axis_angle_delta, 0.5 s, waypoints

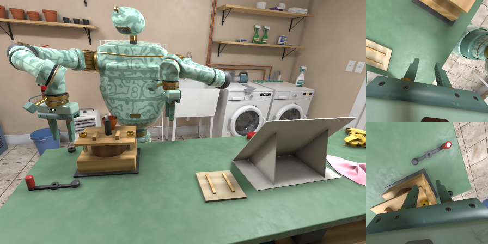R 559 -210 170, -1 -1 -100, -21 -98 1, 44. L 434 166 196, 1 0 -100, -97 -24 -1, 40. Base. Camera 1195 81 493, -90 18 -39, 17 98 6

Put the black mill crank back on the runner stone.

right position: 3.2 -2.1 -2.5; rotation: 0.01 0.00 1.00 49.2
left position: -0.4 1.1 -0.1; rotation: 0.63 0.75 0.20 0.5
base: 0.0 0.0 0.0
